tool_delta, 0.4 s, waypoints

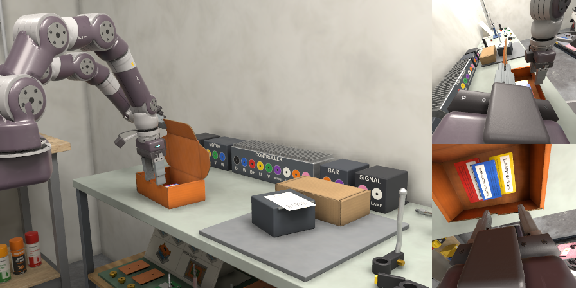R -197 388 1383, 8 100 5, 57 0 -82, 60. L -178 247 1533, 60 8 -80, -75 42 -51, 2. Base. Camera 464, -1 21 98, 100 3 0

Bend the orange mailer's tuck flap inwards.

R500500503500500500499 L496513501504500548498 B500500500
